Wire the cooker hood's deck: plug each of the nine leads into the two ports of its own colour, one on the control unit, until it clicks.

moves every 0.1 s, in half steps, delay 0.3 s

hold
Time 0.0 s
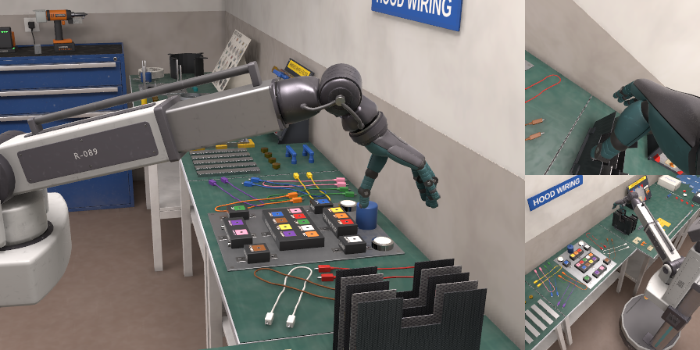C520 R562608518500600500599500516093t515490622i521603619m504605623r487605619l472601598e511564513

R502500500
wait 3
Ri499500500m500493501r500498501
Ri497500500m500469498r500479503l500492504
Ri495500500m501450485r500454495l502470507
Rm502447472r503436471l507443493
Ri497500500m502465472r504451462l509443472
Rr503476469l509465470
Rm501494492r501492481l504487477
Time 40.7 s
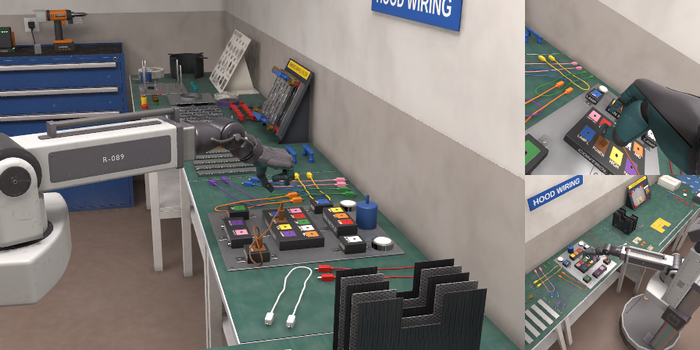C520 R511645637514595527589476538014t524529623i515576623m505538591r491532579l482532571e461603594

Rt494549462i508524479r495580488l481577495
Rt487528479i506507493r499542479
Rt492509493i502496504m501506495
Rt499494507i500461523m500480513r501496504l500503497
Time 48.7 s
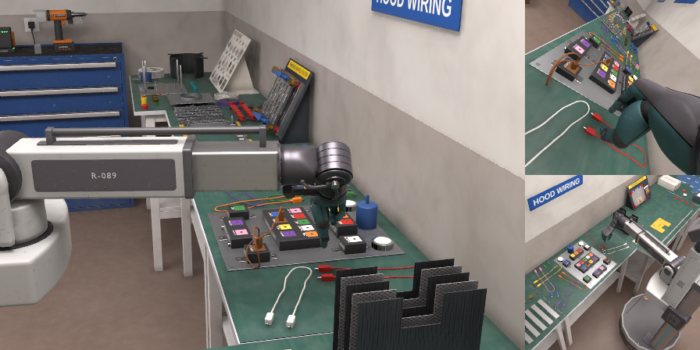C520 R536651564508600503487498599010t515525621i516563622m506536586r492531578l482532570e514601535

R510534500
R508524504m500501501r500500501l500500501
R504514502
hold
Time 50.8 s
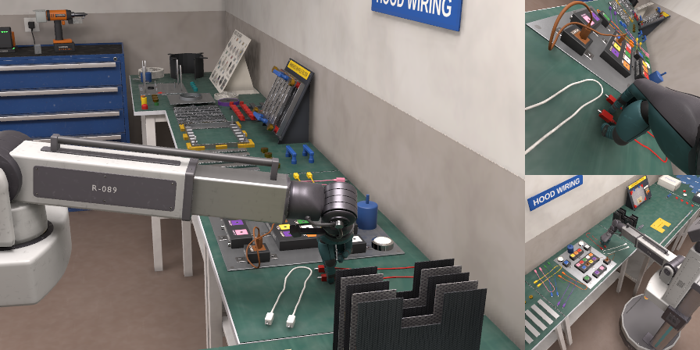C520 R538670566508600500495500600009t515528622i516567623m506536587r491531578l482532570e514617537

hold
R502506500
Rt499502500i500497500
R502502500t499504500i500494499
R502500498
R500500498t500504500
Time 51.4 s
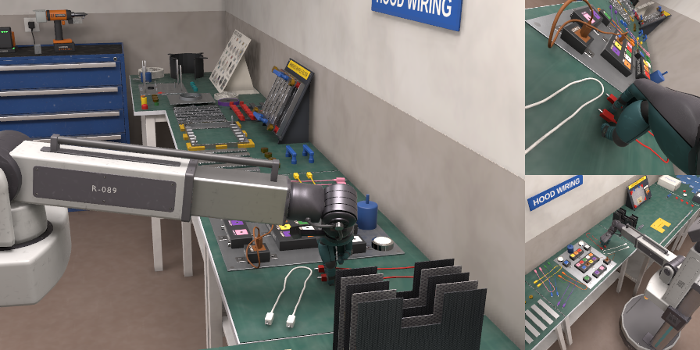C520 R539671566509600500495501600010t516527622i516567623m506536587r491531578l482532570e514617538

Rt500504500i500501500
Rt500504500
Rt500504500
R502500500t500504500i500502500
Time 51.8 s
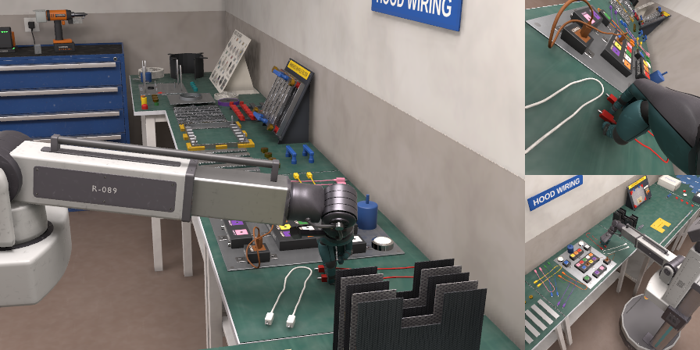C520 R538670566509600500495500600003t515531622i516562622m506536587r491531578l482532570e514617537

Rt500504500
Rt500504500i499506501
Rt500504500i499507501
Rt500504500
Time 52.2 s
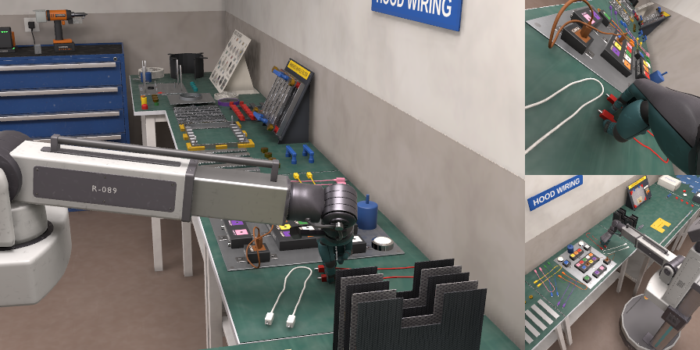C520 R538670566509600500495500600000t515536622i516564622m506536587r491531578l482532570e514617537

Rt500504500
Rt500504500
Rt500505500
Rt500502499i500494500m500499499
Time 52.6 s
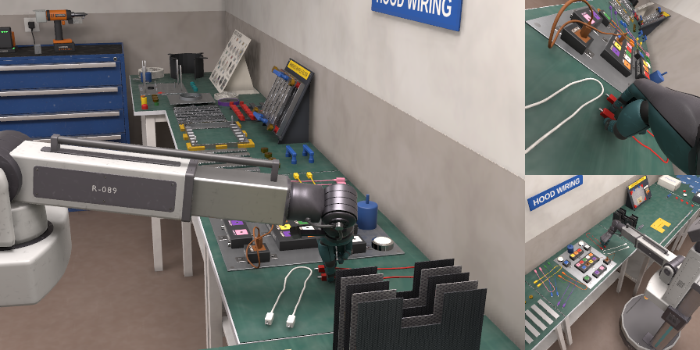C520 R538670566509600500495500600000t515539622i515571623m506537587r491531578l482532570e514617537

Rt500505497i501491499m500498496r500499497l501500498
Ri501492499r500499496l501500497
Rm500498496r500499496l501499497
Rm500498496r500499496l501499497
